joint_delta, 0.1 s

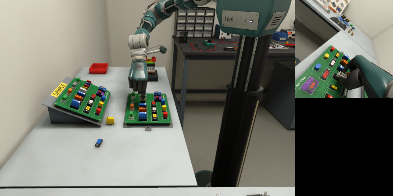R joints -18 71 -13 125 67 -41 -18, 348 -217 67, -1 0 -100, 64 77 0, 2, tips 15 35 124, 16 57 125, 7 45 63, -10 42 56, -22 42 51. Torso joints 825. Base. Camera 876 420 456, -59 -68 -44, -76 65 1

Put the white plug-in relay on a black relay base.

R505479485487483504494499t502514496i502488496m500500500r500500500l500500500 B500500500
